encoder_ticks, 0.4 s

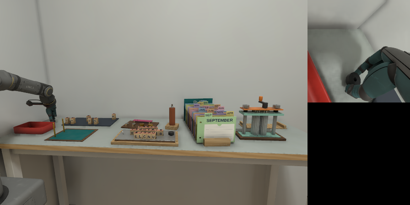R joints -44 59 -45 61 57 39 -29, 644 240 25, 0 0 -100, 92 39 0, 11, tips 13 23 104, 13 56 105, 5 37 55. Torso joints 441. Base. Camera -205 -463 292, 97 13 -18, 12 -99 -2
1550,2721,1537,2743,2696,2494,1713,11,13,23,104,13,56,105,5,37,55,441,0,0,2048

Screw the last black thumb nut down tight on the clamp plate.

1548,2596,1503,2838,2694,2553,1616,0,13,28,103,14,50,104,5,38,54,442,0,0,2048
